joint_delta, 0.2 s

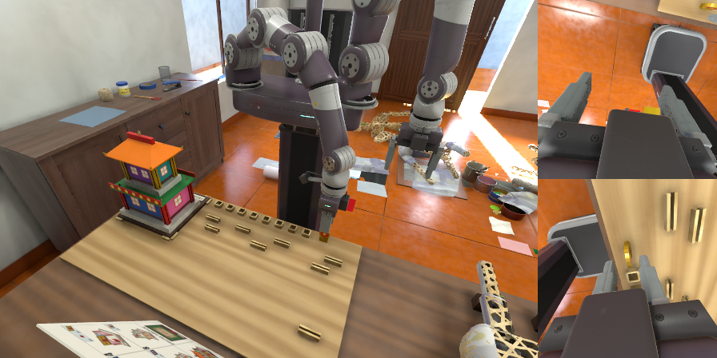R joints -59 60 31 60 0 28 -30, 295 204 815, 0 0 -100, 100 -1 0, 33. L joints 61 0 44 127 1 8 -62, 164 375 983, 1 1 -100, 0 -100 -1, 94. Torso joints 797. Base. Camera 893 280 1384, -75 -33 -58, -41 91 1

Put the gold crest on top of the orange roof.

R501545493470500492499500 B500500500
